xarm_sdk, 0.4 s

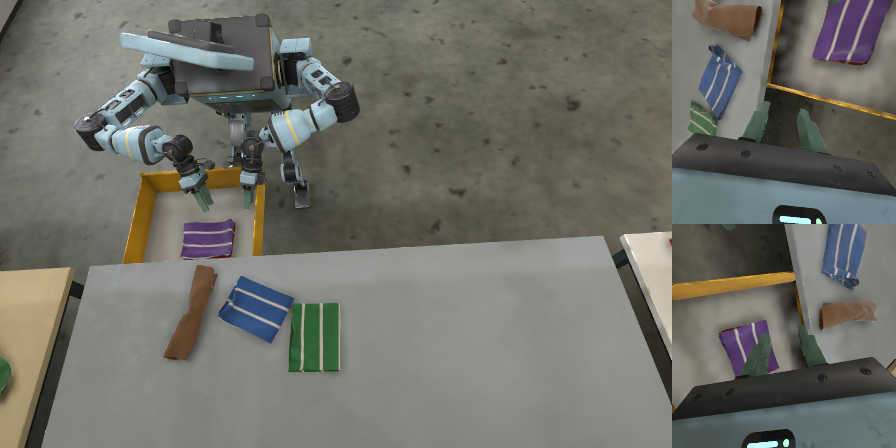R 575 -76 916, 55 23 -80, 83 -1 56, 39. L 574 67 915, 55 -24 -80, -83 0 -56, 39. Base. Camera 1220 401 2000, -45 -3 -89, 3 100 -5
right.set_servo_cartesian([575.3, -75.9, 916.2, 145.2, -11.5, 97.1])
right.set_gripper_position(302)
left.set_servo_cartesian([574.0, 66.8, 914.8, -145.0, -11.4, -97.7])
left.set_gripper_position(303)
base.move(0.0, 0.0, 0.0)

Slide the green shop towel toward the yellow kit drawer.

right.set_servo_cartesian([575.7, -75.9, 916.0, 145.2, -11.5, 97.1])
left.set_servo_cartesian([574.4, 66.6, 914.5, -145.0, -11.4, -97.7])
base.move(4.2, 69.4, 0.0)
